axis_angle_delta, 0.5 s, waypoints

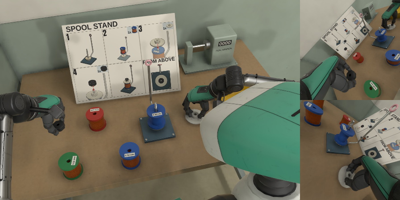R 521 -77 22, 0 0 -100, 76 65 0, 18, tips 15 32 124, 23 64 125, 6 66 125, -10 43 56, -22 42 51. L 535 374 187, 0 -1 -100, -82 57 -1, 15, tips 15 -26 125, 15 -66 125, 6 -45 62, -10 -43 56, -22 -42 51. Base. Camera -39 310 795, 65 -25 -72, -40 -91 -5

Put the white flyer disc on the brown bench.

right position: 0.1 0.0 -0.2; gripper: 0.4; thumb: 0.1 1.2 -0.4; index: 0.0 -0.6 -0.2; middle: 0.0 -0.7 -0.2; ring: 0.0 -0.1 0.0; little: 0.1 -0.1 0.1
left position: 0.0 0.0 0.0; gripper: 0.0; thumb: 0.1 -1.3 -0.3; index: 0.2 1.3 -0.4; middle: 0.0 0.0 0.0; ring: 0.0 0.1 0.0; little: 0.1 0.0 0.0
